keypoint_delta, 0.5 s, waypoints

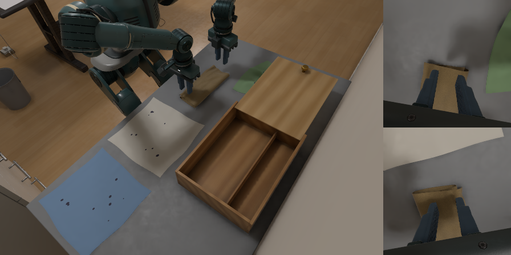R -64 684 689, 0 100 1, -76 -1 65, 28. L 81 669 832, 0 100 0, 69 0 -73, 28. Base. Camera 739, -5 80 59, 100 6 0

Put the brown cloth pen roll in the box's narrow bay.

R502504504500500500500500500 L478517500502500505494500497 B500500500
